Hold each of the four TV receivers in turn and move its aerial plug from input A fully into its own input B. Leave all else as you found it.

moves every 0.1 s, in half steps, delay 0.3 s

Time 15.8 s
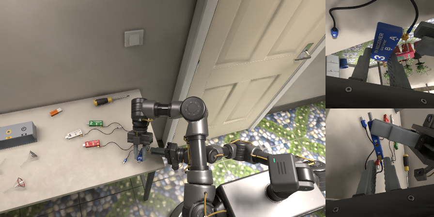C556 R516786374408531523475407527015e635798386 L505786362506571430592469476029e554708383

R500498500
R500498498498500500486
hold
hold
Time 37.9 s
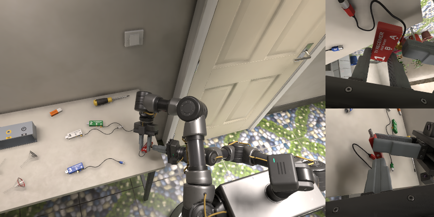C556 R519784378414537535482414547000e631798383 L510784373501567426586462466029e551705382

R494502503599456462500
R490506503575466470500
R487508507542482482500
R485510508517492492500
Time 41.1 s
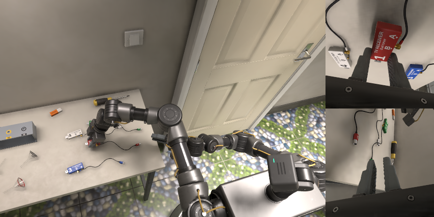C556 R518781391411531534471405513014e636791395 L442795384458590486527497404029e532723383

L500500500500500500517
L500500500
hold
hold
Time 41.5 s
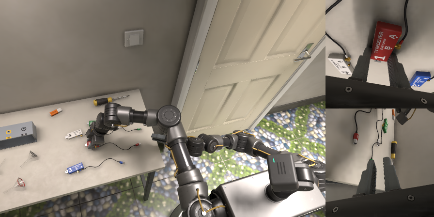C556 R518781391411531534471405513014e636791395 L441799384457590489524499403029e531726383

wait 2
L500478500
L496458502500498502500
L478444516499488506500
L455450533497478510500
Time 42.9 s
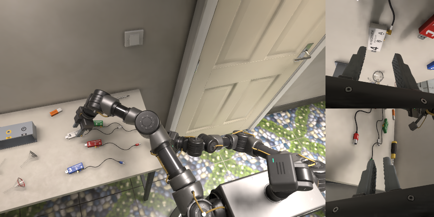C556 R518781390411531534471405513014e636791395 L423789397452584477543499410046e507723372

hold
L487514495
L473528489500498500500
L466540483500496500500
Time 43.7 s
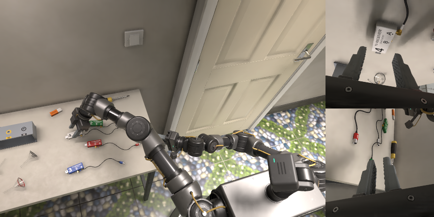C556 R518781391411531534471405513014e636791395 L418793396452584476544500410046e501727368

hold
hold
L502498502500500500460
L500498500500500500460
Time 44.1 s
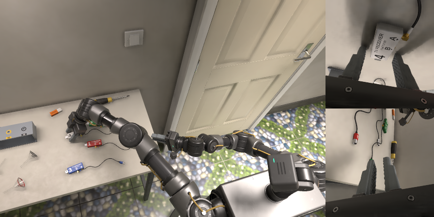C556 R518781390411531534471405513014e636791395 L414799394452584476545500411046e496732365

L500498500500500500460
L500500500
hold
hold
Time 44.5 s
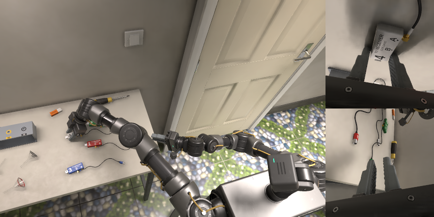C556 R518781391411531534471405513014e636791395 L415799394452584476545500411030e496732365

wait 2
R498500500 L506480499498496500500
R498498500 L516458496498492498500
R498498500500498500500 L539446492495482494500
R498498502 L563448488491470491500
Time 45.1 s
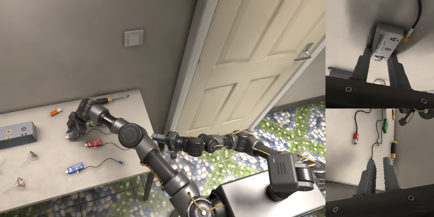C556 R518781390411531534471405513014e636791395 L415799394452584476545500411029e496732364

R496498502500498500500 L589456485489464487500
L603464482489462487500
R498498500502498500500 L615474480491464487500
R498498500 L623482482491468489500
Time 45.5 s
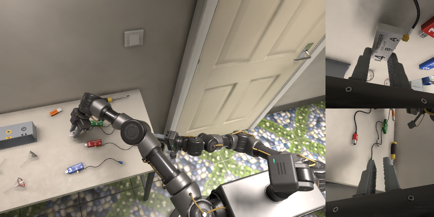C556 R517781391411531533471405513014e636791395 L424789392460585466558494419029e498724366

R496498500500498500500 L625488481491470489500
R496498500500498500500 L625492481491472489500
L623496482491472489500
R498500500502498500500 L623498484491474491500
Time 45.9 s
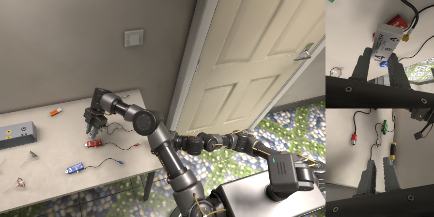C556 R516781391411531532471405511014e635790395 L449784388478585452576484437029e514711373

R496500502 L623500484493474491500
R496498502500498498500 L623502484493476491500
R496498500500498498500 L623502484493476491500
R498500500500498500500 L619504484493476493500
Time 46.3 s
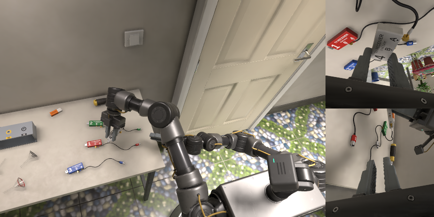C556 R516781391410531532471405510014e635790395 L474783385493583445585476452029e527703376

R498500502500498500500 L599502488495480492500
L571502491495486494500
L538500494
R498500498
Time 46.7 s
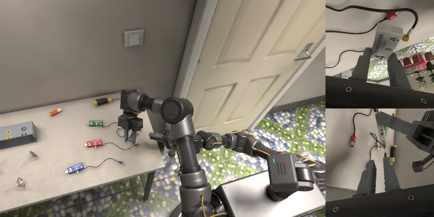C556 R515780392410532530470405510014e634790395 L496784381505581442589470467029e537697377

hold
hold
hold
R488504503500500502500e496490504
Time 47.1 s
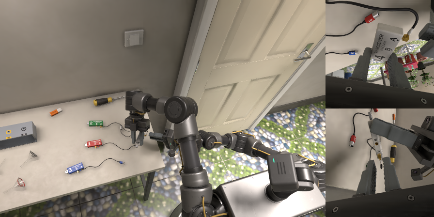C556 R515780392410532530470405510014e634790394 L501784381508580441590468470029e538696376

R477508506500500504500
R473508509
R479508506
L500500500
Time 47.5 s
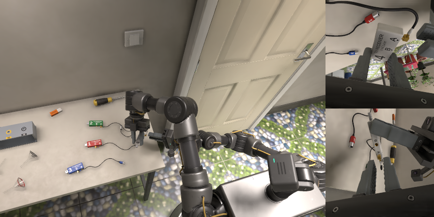C556 R513781392410531530470405510014e634789395 L501784381508580441590468470029e538696376

hold
hold
R500500500500500500486
hold
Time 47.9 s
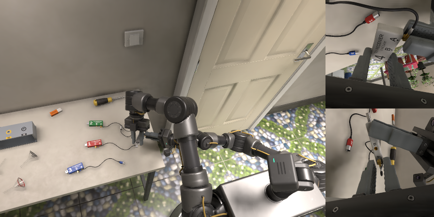C556 R510782393410530530471405510014e632788394 L501784381508580441590468470029e538696377

hold
hold
hold
hold
hold
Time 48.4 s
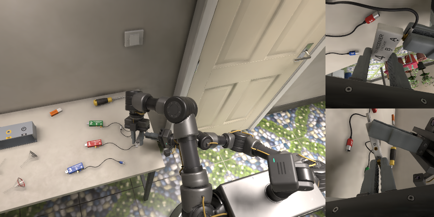C556 R510782393410531530471405510005e632788394 L501784381508580441590468470029e538696377

hold
R506498499
R510496497
R516494494
R517492492
R513494493
R505498489
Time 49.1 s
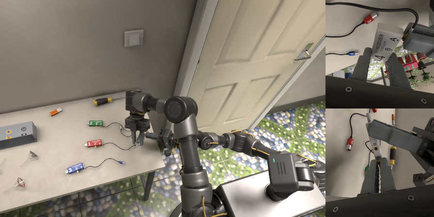C556 R510782393410531530471405510005e632788394 L501784381509580441589468469029e538696377

R496500482
R489502473
R484502478e483490494
R485502487
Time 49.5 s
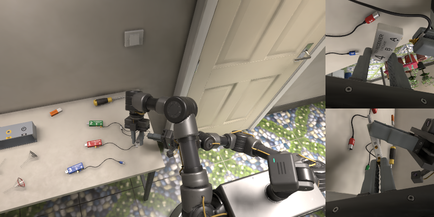C556 R513781390410530530471405510005e633789394 L501784381508580441590468470029e538696377

R492500497
hold
hold
hold
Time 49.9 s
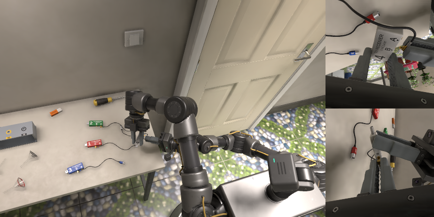C556 R510781387410531530471405510005e630788393 L501784381508580441590468470029e538696377

R498502500
R494504503
R490504503
R488504503
hold
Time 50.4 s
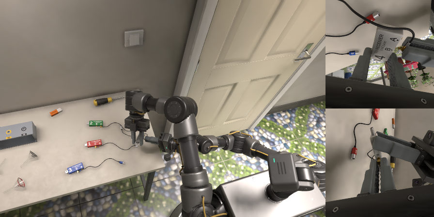C556 R509782387410530530471405510005e630788393 L501784381508580441590468470029e538696377

hold
hold
R498502502500500500510
R498502502500500500509
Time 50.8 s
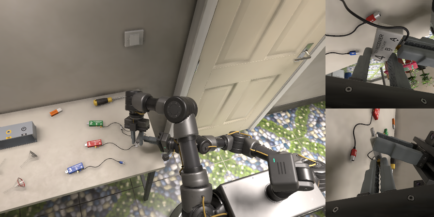C556 R508782388410530530471405510005e629788392 L501784381508580441590469470029e538696377

hold
hold
hold
hold
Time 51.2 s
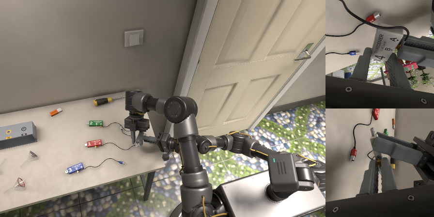C556 R508782388410530530471405510014e629788392 L501784381508580441590468470029e538696377

R506496497492504501500
R512496495486506503500
R513496493482506506500
R514496495484506506500
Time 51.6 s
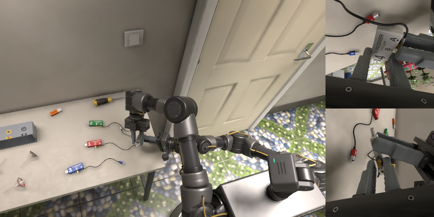C556 R508782388410530530471405510014e629788392 L501784381508580441590468470029e538696377

R508496495488504505500
hold
hold
hold
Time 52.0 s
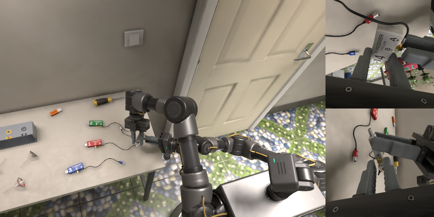C556 R510782387410531530475406521014e630791390 L501784381508580441590468470029e538696377

R500500500500500500486
hold
hold
hold
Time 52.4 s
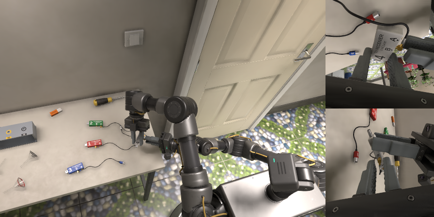C556 R510782387410530530476406523014e630792389 L501784381508580441590468470029e538696377

hold
R494500501
R486504501
R484504502527492491500e490468521
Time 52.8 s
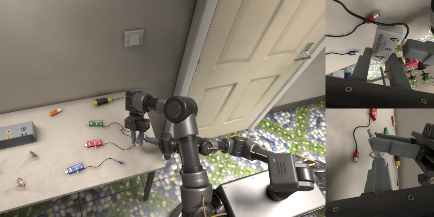C556 R510782387410530530476406523000e630792389 L501784381508580441590468470029e538696377

R490504501566478477500e493436553
R490504505574474475500e493428555
R487506507552482481500e491446533
R483508508525492491500
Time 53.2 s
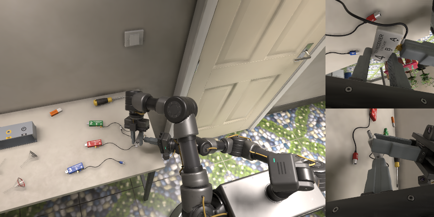C556 R508782387410530531472405511000e629786394 L500784381508580441590469470029e538696377

R481510508510496497500
R483510508
R485508508
hold
